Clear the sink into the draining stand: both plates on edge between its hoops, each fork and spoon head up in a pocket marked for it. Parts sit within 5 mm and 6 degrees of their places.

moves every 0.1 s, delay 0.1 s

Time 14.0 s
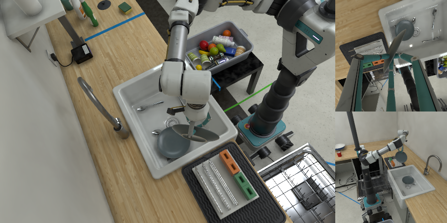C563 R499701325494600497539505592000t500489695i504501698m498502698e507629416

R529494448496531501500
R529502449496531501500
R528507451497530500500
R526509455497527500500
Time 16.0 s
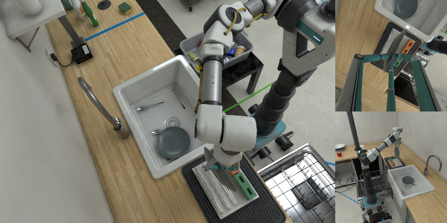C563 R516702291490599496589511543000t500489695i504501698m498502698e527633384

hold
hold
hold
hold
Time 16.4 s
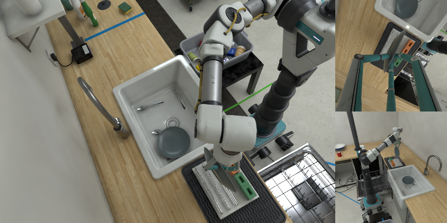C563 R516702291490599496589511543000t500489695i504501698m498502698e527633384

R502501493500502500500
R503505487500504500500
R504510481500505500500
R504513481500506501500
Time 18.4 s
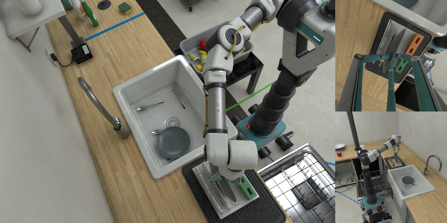C563 R521732286490599496592511537000t500489695i504501698m498502698e527647377

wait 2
R501500500t500518494i469483482m530482482
Rt500506498i489494495m511494495
Rt500499500i501500500m499500500
Rt500499500i501500500m499500500
Rt500499500i501500500m499500500
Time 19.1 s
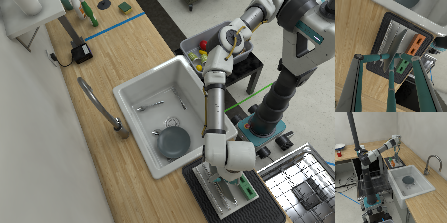C563 R520732285489599496592511537003t500487695i506502699m496503699e528647377

Rt500499500i501501499m499501499
Rt500493501i505503500m494503500
Rt500484503i513508500m486508500
Rt500481504i513508501m486507501
Rt500489503i508506500m490505501
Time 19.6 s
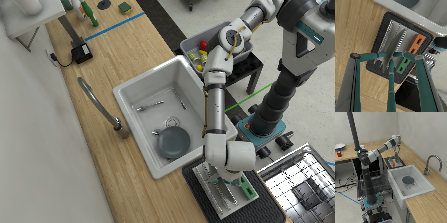C563 R520732285490599496592511537028t500473697i516508699m486509699e528647377

R502497501t500500501i503503500
R502491501t500505500
R503484501t500505500
R503478501t500504500
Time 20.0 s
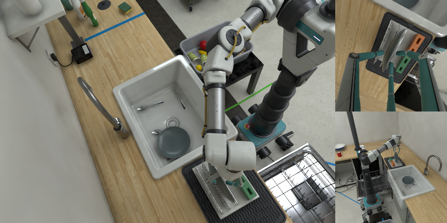C563 R520731285490599496592511537039t500470699i521512699m479512700e528647377

R504475502t500504500
R503472504t500503500
R503469505
R502470506
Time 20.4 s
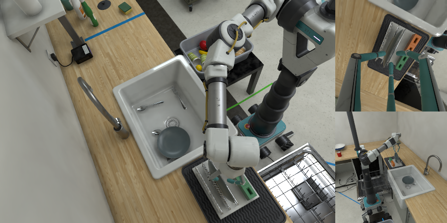C563 R521722286489599496592511537036t500475699i521512699m479512700e528643378

R502475505
R501484504
hold
hold
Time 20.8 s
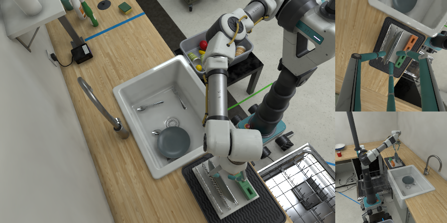C563 R521715288489599496592511537036t500475699i521512699m479512700e528638380

hold
R502499502500497500500t500502500i498499500m501499500
R503499505501493500500t500503500i496498499m504497499
R505499511502486501500t500508498i489494497m512493497
R506499517502479502500t500501500i498499500m503499500
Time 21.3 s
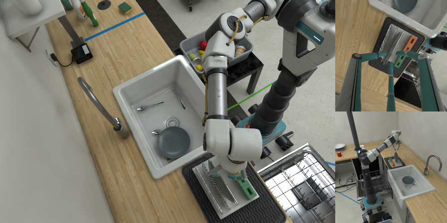C563 R521714288490599496591511540032t500477699i519511699m481511699e527638381

R508499524503471502500t500498501i504502501m496503501
R508499529503466502500
R506502531504462502500i503502501
R504504532504460503500
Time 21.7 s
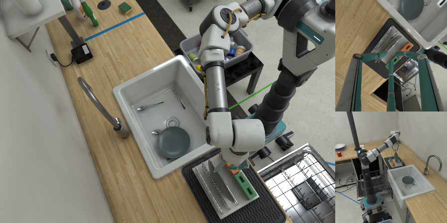C563 R523714295489599496575511565030t500478700i519511699m482511699e522634387

R501508532505459503500
R498511532505458503500e481499527
R494516531505458504500
R490519531505459504500
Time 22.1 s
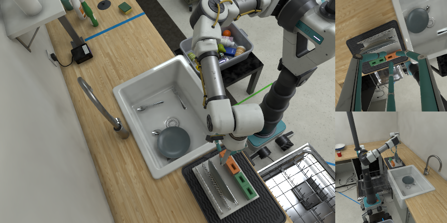C563 R523717306487599495535510593032t500478700i520511700m481511699e515633397

R486524531505459505500
R482528531505459505500
R478533530506459505500
R474536530506459505500
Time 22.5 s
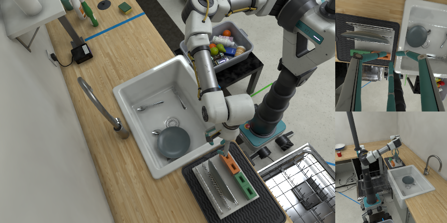C563 R518725317484599493486505599032t500478700i520511700m481511699e508635407

R471539529506459506500
R470541529506459506500
R470543530506459507500
R471544531506459507500e486520529
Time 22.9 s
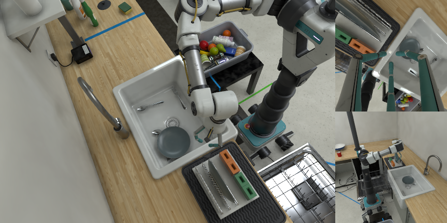C563 R508738327482598491441496581032t500478700i520511700m481511699e501642417

R473548533506459508500
R475551535507460509500
R479558538507460511500
R482562540507461512500
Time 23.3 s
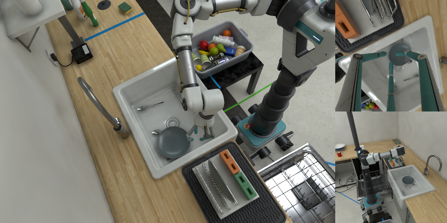C563 R497755338478597488411485543032t500478700i520511700m481511699e497649427

R486566542506462513500e493522521
R490567543506464513500e494526519
R493567543506466513500e494535522
R495564541507469513500
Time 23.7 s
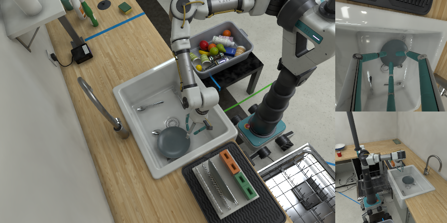C563 R490780354469594483406468493032t500478700i520511700m481511699e493660436

R496556536506473512500e497547527
R497546529505478511500e499539521
R498532521504485508500e500531518
R499520513503490506500e501519510
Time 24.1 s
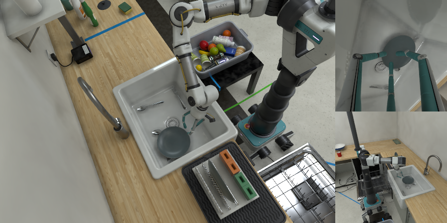C563 R488797365463591479416458465032t500478700i520511700m481511699e493671442

R500510506
hold
hold
hold
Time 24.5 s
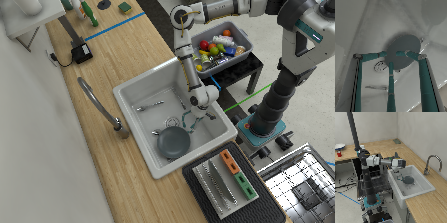C563 R487803368461589478422455456032t500478700i520511700m481511699e493676445

hold
hold
hold
R501499498
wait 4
